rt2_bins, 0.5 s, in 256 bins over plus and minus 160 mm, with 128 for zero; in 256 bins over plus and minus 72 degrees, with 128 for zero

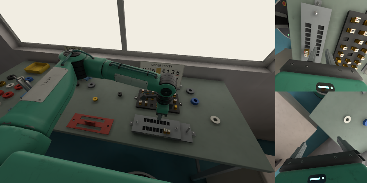R 429 -548 231, -1 -1 -100, 58 81 -1, 110. L 455 -50 77, 0 -1 -100, 100 -2 0, 30. Base. Camera 134 11 567, 69 12 -72, 17 -99 0

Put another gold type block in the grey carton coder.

0 128 128 128 128 128 128 0 209 171 129 129 128 129 185 128 128 128
